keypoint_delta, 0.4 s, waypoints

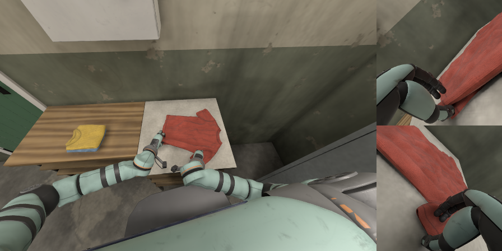R 50 610 216, 3 100 6, 37 -6 93, 35, tips 13 15 105, 18 63 105, 3 63 105. L -130 601 330, 10 85 51, -16 52 -84, 22, tips 13 -23 105, 18 -57 105, 3 -58 105. Base. Head -14 52. Camera 624, 1 82 58, 100 -1 0

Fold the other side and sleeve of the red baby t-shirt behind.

R500501500501500505498501496t501500500i500499500m500500500 L497503481499504495501494510t499508501i500500500m500500500 B500500500 E500500
